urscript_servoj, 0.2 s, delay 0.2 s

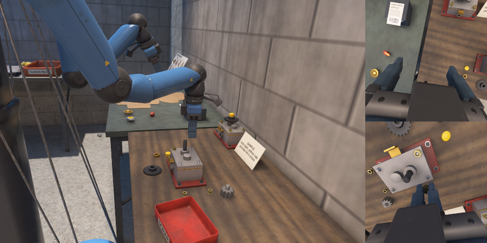R joints -33 23 73 0 -95 -137, 498 51 138, 1 0 -100, 18 98 0, 12. L joints 23 -5 139 1 -107 -22, 412 350 318, 43 16 -89, 4 -99 -16, 94. Torso joints 823. Base. Camera 257 -781 517, 22 91 -36, 97 -22 4
servoj([-0.5688, 0.3960, 1.2751, -0.0017, -1.6643, -2.3914]) # right
rq_move(222) # right
servoj([0.3962, -0.0940, 2.4337, 0.0186, -1.8678, -0.3843]) # left
rq_move(0) # left
set_torso([0.823])
set_base([0.000, 0.000, 0.0000])

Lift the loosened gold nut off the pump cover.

servoj([-0.4581, 0.2806, 1.4457, -0.0008, -1.7221, -1.6294]) # right
rq_move(255) # right
set_base([0.000, 0.000, -0.0002])
